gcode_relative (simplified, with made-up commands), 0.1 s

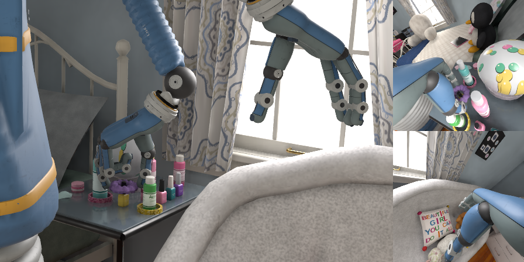R 667 94 353, 0 0 -100, 100 0 0, 154, tips 26 -17 196, 37 167 199, 7 168 200, -22 168 194. L 378 576 73, 4 13 -99, 99 -11 3, 42, tips 27 -28 199, 26 -121 200, 11 -70 117, -18 -65 104. Camera 156 -1088 585, 24 95 -22, 97 -23 5

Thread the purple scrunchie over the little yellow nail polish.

T2 G91 G1 X0.0 Y0.3 Z-1.2 A0.0 B0.0 C0.0 S40.3
